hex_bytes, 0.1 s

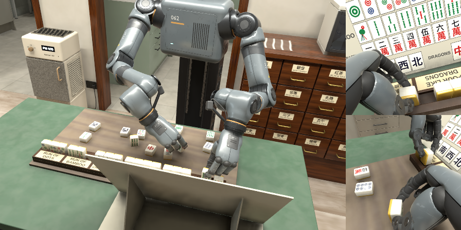R 48 617 795, 39 83 39, 58 11 -81, 12, tips 16 26 123, 25 65 125, 6 44 63, -13 42 57. L 137 601 649, -34 94 6, 4 -5 100, 7, tips 17 -30 123, 25 -62 124, 6 -45 63, -14 -43 56. Base. Camera 675, 3 53 85, 100 -5 0

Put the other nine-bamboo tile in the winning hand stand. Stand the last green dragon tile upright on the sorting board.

7EF80C81880484380BFFF8008008008008008008008008008008008007F67F680B800800800FFF800800800800800800800800800800800800800800800
